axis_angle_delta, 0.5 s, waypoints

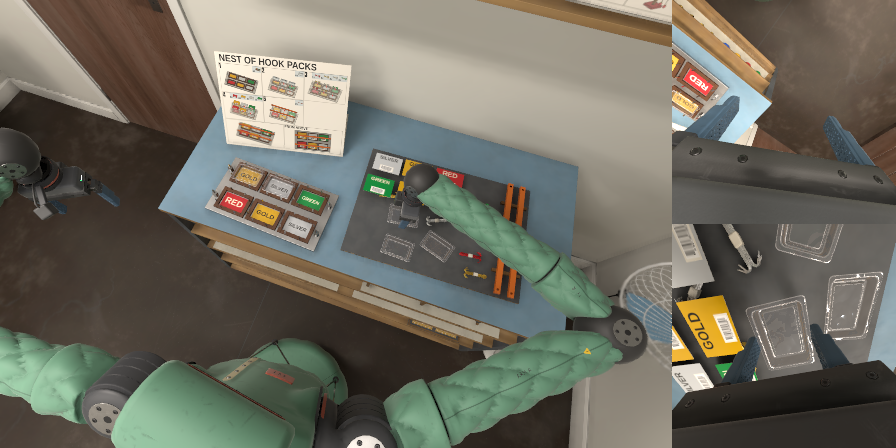R 655 -304 69, 0 0 -100, -100 5 0, 65. L 445 469 292, 0 0 -100, -34 94 0, 110. Base. Camera 214 -148 1000, 37 5 -93, 17 -99 2

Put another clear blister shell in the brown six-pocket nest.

right position: 0.9 11.5 3.3; rotation: -0.07 -0.08 -0.99 3.9; gripper: 6.2
left position: 0.1 0.1 -0.1
base: 0.0 0.0 0.0
